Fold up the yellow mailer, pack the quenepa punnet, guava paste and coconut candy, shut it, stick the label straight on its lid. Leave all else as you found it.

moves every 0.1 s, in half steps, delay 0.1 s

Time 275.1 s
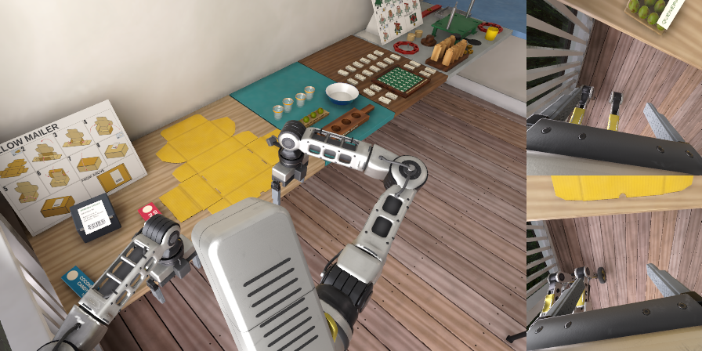C546 R518703430500600500562500578110e583655400 L447710362500600500562500578110e414666298

hold
R500494500 L500494500
R500482500e500482500 L500482500e500484500
R500472500e500472500 L500472500e500472500
R500476500e500474500 L500476500e500472500
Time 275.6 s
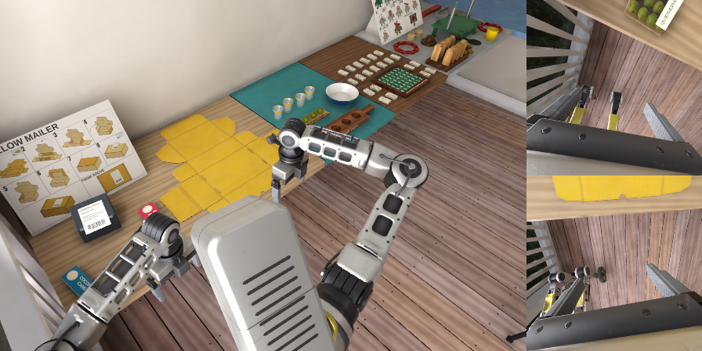C546 R518700431500600500562500578110e583654400 L447707362500600500562500578110e414664298

R500490500e500486500 L500490500
R500498500e500496500
hold
hold
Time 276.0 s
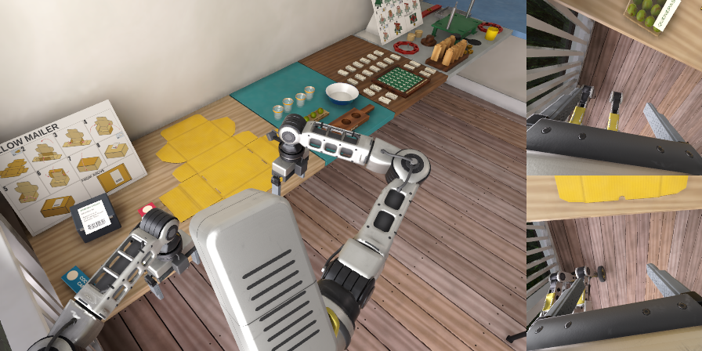C546 R518698431500600500562500578110e583650400 L447705362500600500562500578110e414660298

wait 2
B500500496
B500500488
B500500478
B500500469
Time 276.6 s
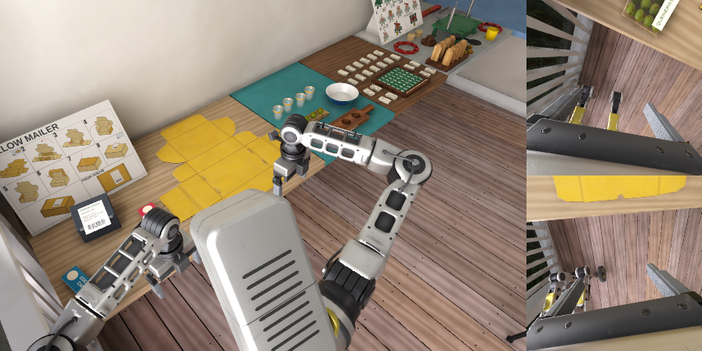C546 R520698430500600500564500577110e584650399 L448705363500600500564500577110e414661299

R503500500 B500500460
L501500501 B500500452
B500500445
B500500439
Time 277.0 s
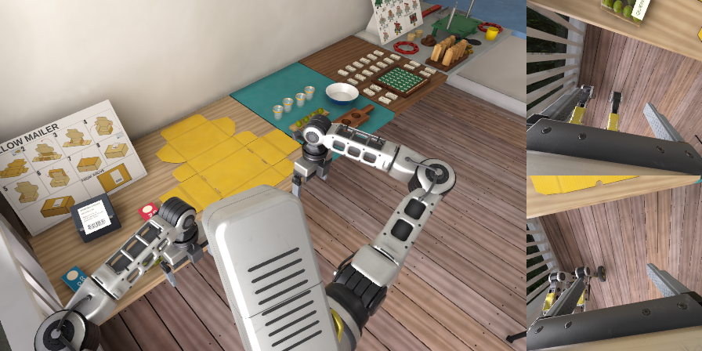C546 R536698429500600500572500570110e596650391 L456705370500600500572500570110e416661311

B500500433
R501500499 B500500428
B500500423
B500500420
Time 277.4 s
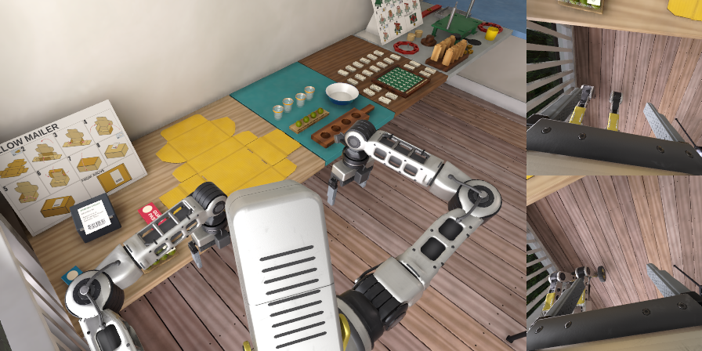C546 R562698423500600500584500554110e615651374 L473705381500600500584500554110e422661331

L501500499 B500500418
B500500417
B500500416
B500500417
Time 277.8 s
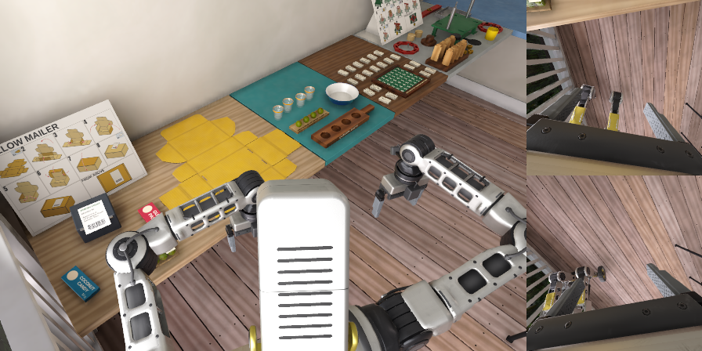C546 R593698409500600500595500532110e632651348 L496705389500600500595500532110e435661353

B500500419
B500500423
B500500426
B500500431
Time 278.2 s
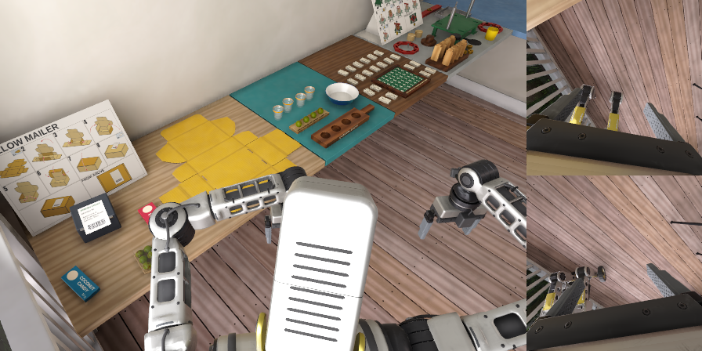C546 R619698387500600500600500509110e643651319 L521705391500600500600500509110e452661371

B500500436
B500500443
B500500450
B500500458
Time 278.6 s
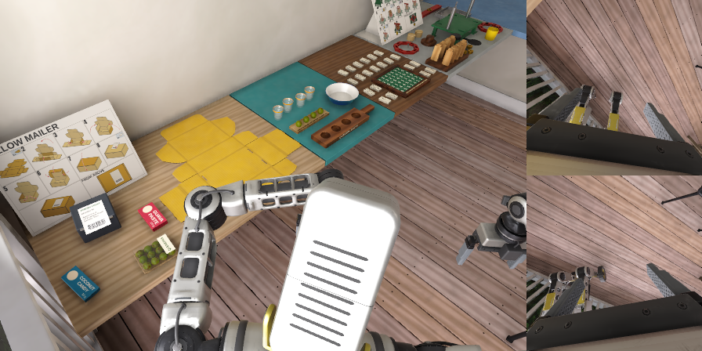C546 R636698366500600500599500490110e646651295 L540705389500600500599500489110e469661382

R499500501 L499500501 B500500467
B500500475
R500500503 B500500484
R500500503 L499500501
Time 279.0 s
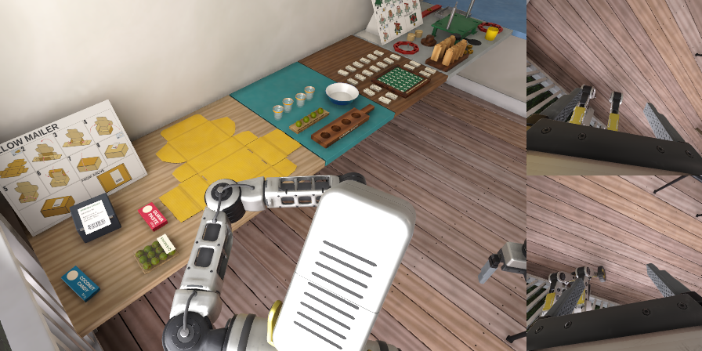C546 R643698354500600500598500480110e645650282 L549705386500600500598500480110e478661387

B504500499
B511500500
B520500500
B528500500
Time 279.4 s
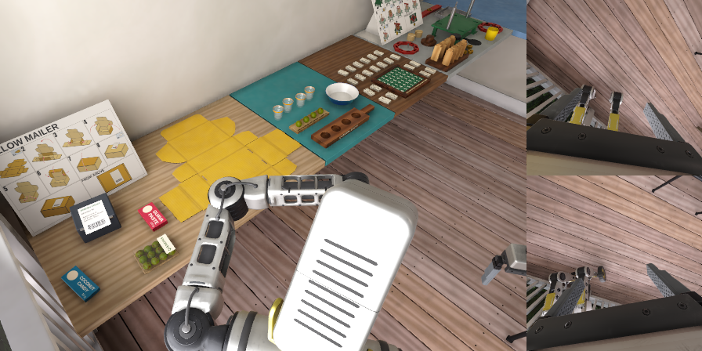C546 R644698354500600500598500478110e646650282 L551705388500600500598500478110e480661389

B536500499
B544500499
B551500499
B556500500
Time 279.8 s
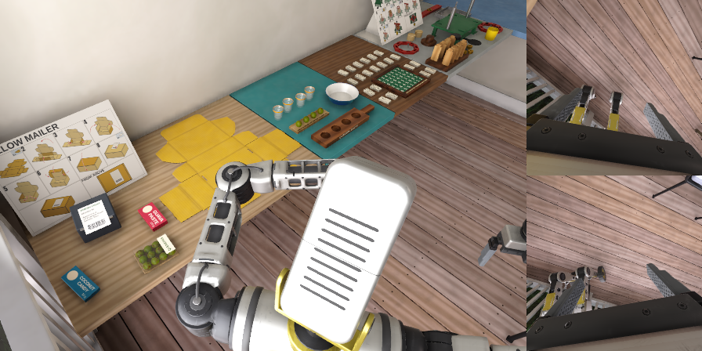C546 R648698368500600500598500478110e649650296 L555705402500600500597500478110e483661403

L500500500 B561500500
B565500499
B569500499
B571500499
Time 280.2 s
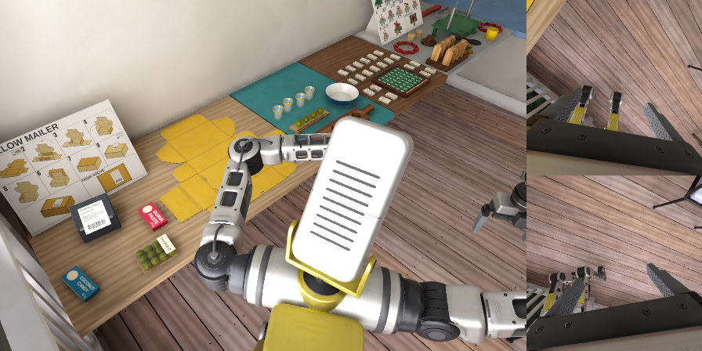C546 R653698393500600500597500478110e654650321 L560705427500600500597500478110e489661428

B571500499
B571500499
B570500500
B569500500
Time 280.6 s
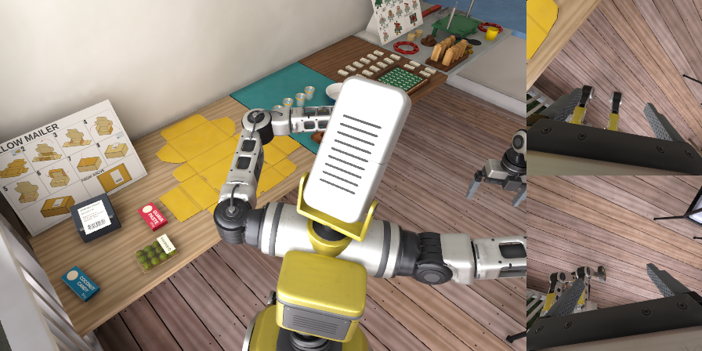C546 R660698422500600500597500477110e661650350 L568705456500600500597500477110e496661458

B566500499
B561500499
B556500499
B550500500
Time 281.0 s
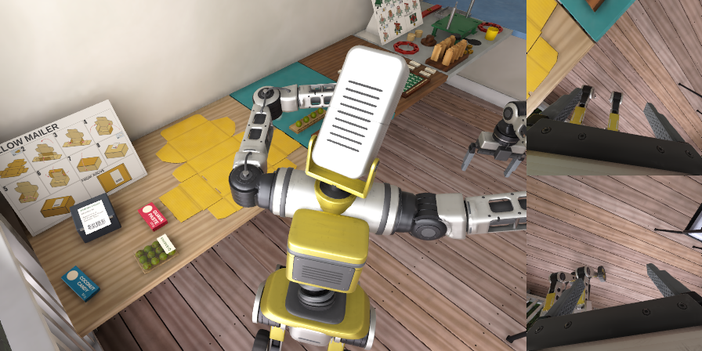C546 R667698450500600500597500477110e668650378 L574705484500600500597500477110e503661486

B543500500
B536500500
B528500499
B520500500
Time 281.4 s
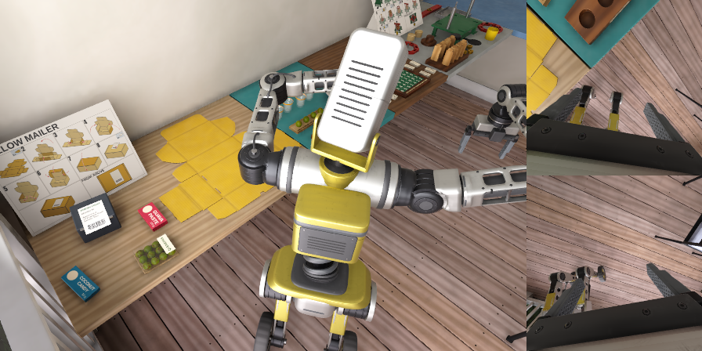C546 R671698468500600500597500477110e672650396 L579705503500600500597500477110e507661505

B512500500
B504500501
B500500507
B499500517
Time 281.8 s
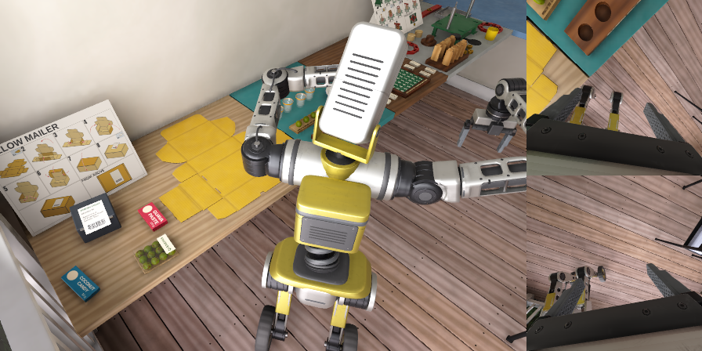C546 R673698474500600500597500477110e673650402 L580705509500600500597500477110e509661510

B500500528
R499500501 B500500538
R499500501 L499500501 B500500547
B501500556
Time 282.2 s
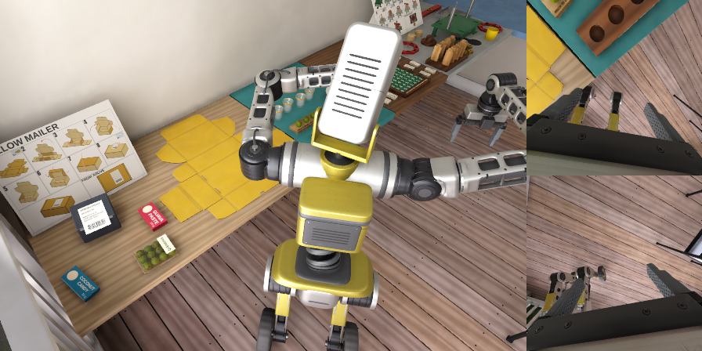C546 R669698481500600500599500483110e674650411 L574705510500600500599500483110e501661507

R499500501 B501500563
B500500569
R499498501 L499500499 B500500574
B500500578
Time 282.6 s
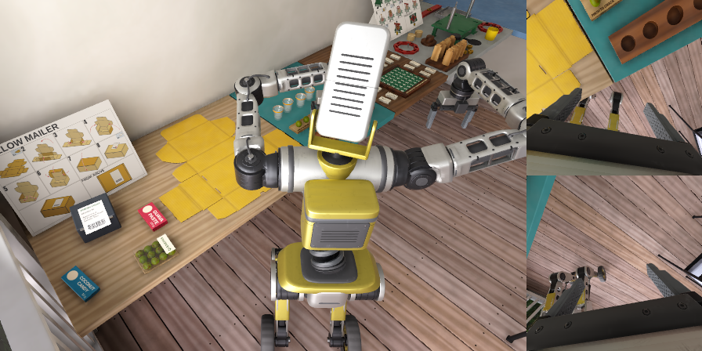C546 R653698504500600500600500503110e672650435 L554705514500600500600500503110e485661497

B500500580
B500500582
R500500500 B500500582
B500500580
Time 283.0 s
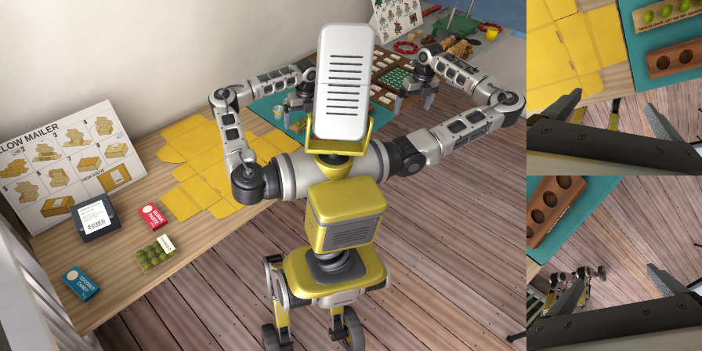C546 R628698527500600500597500526110e663649464 L530705513500600500597500526110e467661480

B500500576
B500500572
B500500567
R501500499 B500500560
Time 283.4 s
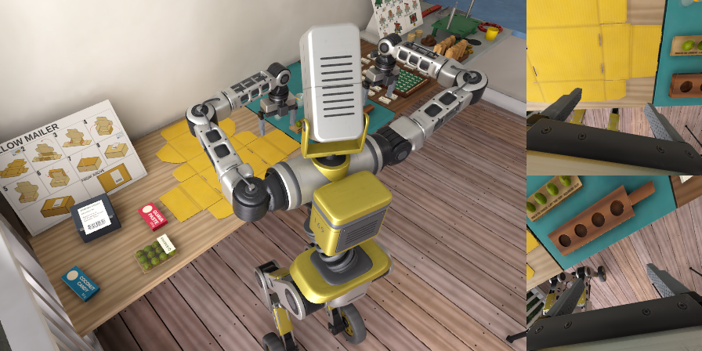C546 R600698542500600500588500548110e648649489 L508705506500600500588500547110e453661460

B500500552
B500500544
B500500534
B500500524
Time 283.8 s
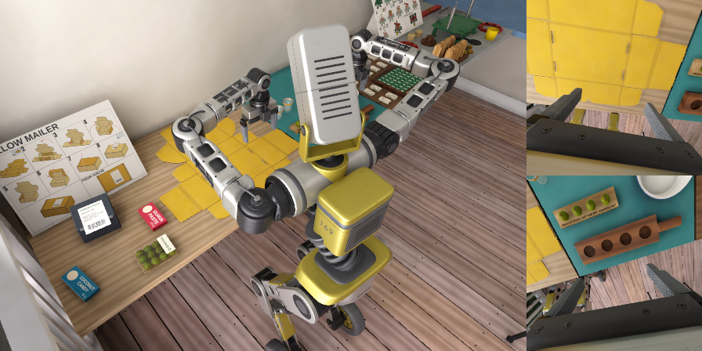C546 R579698549500600500579500561110e635649504 L494705499500600500579500561110e447661445

R503500500 L501500501 B500500514
hold
L501500501
hold
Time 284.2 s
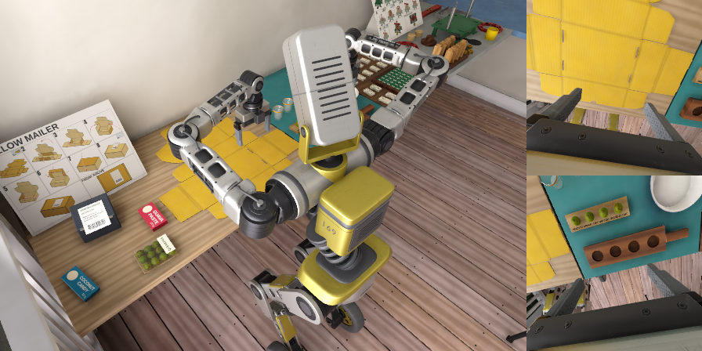C546 R572698551500600500576500565110e631650508 L490705496500600500576500565110e446661440

hold
hold
B500500503
B502500513
B504500525
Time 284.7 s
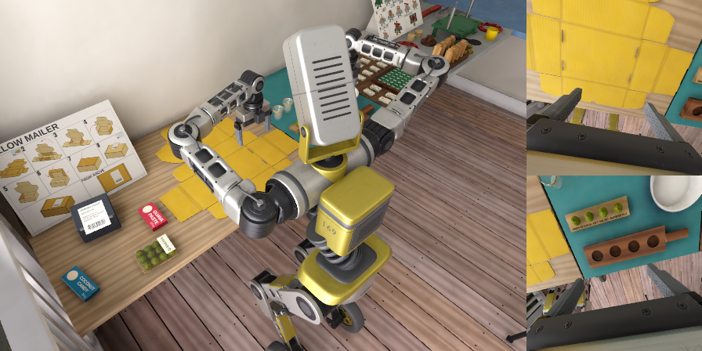C546 R572698551500600500576500565110e631650509 L490705496500600500576500565110e446661440

B504500527
B502500516
hold
hold
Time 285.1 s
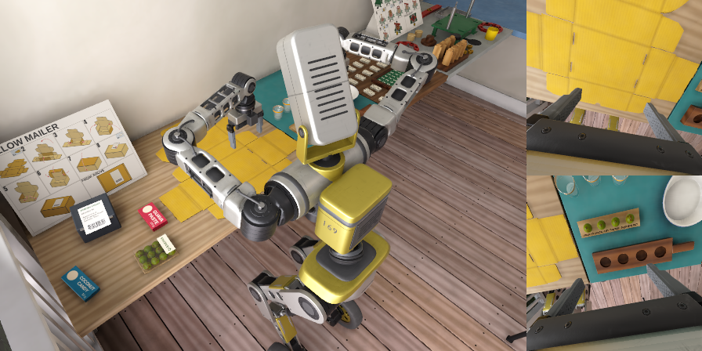C546 R562698553500600500572500570110e623650515 L483705494500600500572500570110e443661435

hold
hold
R501506513504510513460
R504510524507520524460
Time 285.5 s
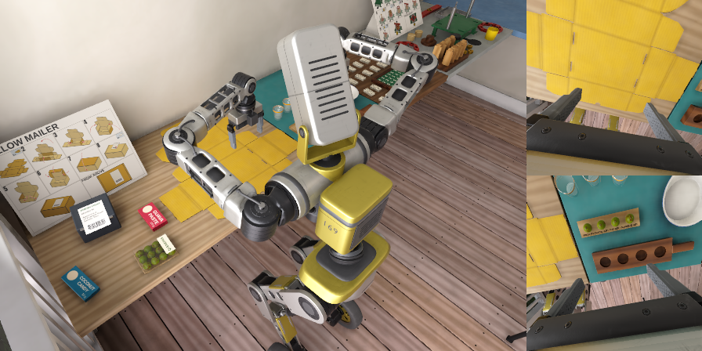C546 R563698553500600500572500569110e624650514 L484705494500600500572500569110e443661435

R500512528507520530460e518644518
R492512523503516528460e489680525
R489516517500514528460e470654518
R493516513500512525470e480600500
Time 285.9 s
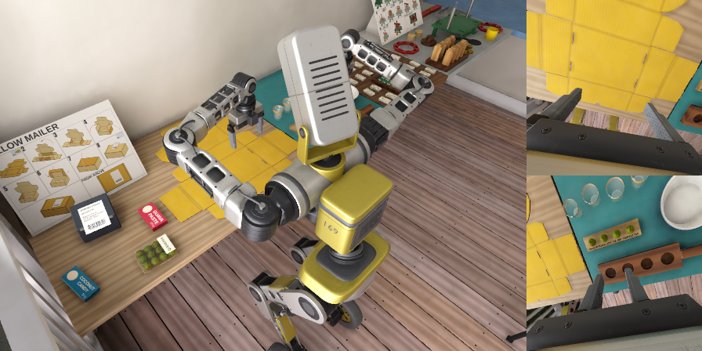C546 R563700558481598505579513560030e626677517 L484705494500600500572500569110e443661435

R473518507494508540500e493576484 L490512501500482494500
R438524503487500569500e490592473 L469536506500450480500
R404518500484490589500 L452554511499426470500
R380502496487478595500 L448560513499420467500
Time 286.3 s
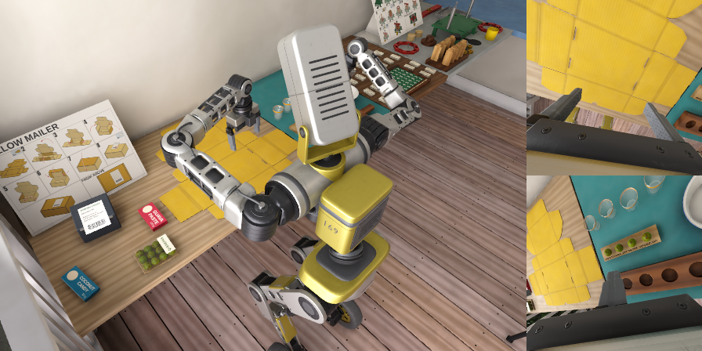C546 R556704560450586502573541554000e623698515 L481709494506600501560496580110e441664433

R366486504496468583500 L449558514500420469500
R360484521507464561500e393546534 L448558516499418470500
R363496530518464527500e378508557 L446554517499420470500
R371518527524464490500e377468566 L448552516499424470500
